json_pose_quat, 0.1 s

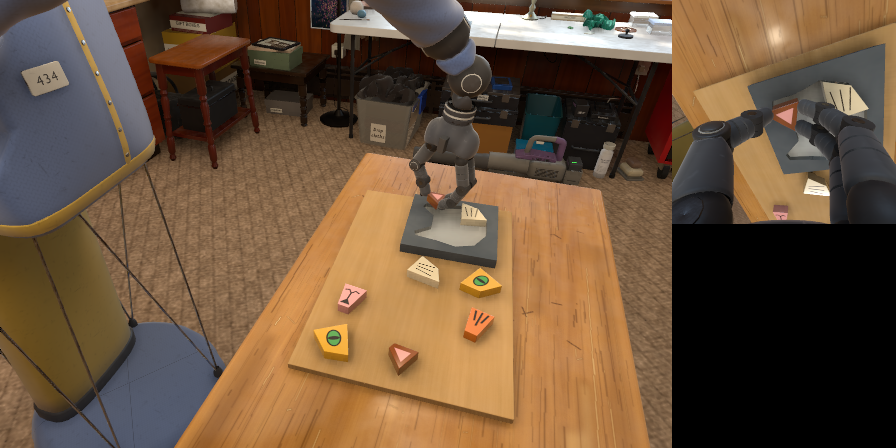R 786 258 844, -11 4 -99, 93 -34 -11, 29, tips 0 -26 177, 15 26 178, -15 26 178. Base. Camera 832 -646 1393, -24 78 -58, 96 29 0
{"arm": {"position": [0.786, 0.258, 0.844], "rotation": [0.046, -0.818, -0.573, 0.035], "gripper": 0.029, "thumb": [0.000, -0.026, 0.177], "index": [0.015, 0.026, 0.178], "middle": [-0.015, 0.026, 0.178]}, "base": [0.000, 0.000, 0.000]}

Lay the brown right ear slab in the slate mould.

{"arm": {"position": [0.786, 0.259, 0.842], "rotation": [0.046, -0.815, -0.576, 0.035], "gripper": 0.015, "thumb": [0.000, -0.015, 0.173], "index": [0.015, 0.018, 0.176], "middle": [-0.015, 0.018, 0.176]}}
